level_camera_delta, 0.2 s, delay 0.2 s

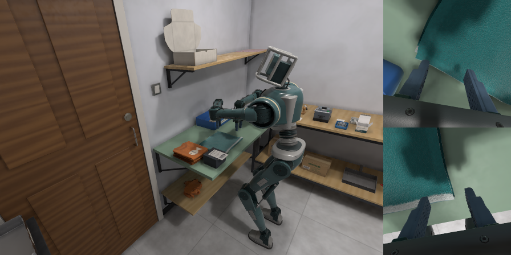R 342 708 1405, -1 100 1, 66 0 75, 52. L 187 709 1472, -1 100 -2, -38 -2 -92, 52. Base. Camera 806, -3 43 90, 100 7 0

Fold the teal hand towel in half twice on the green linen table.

R502534503496499504500 L527535532496536502500 B500500500
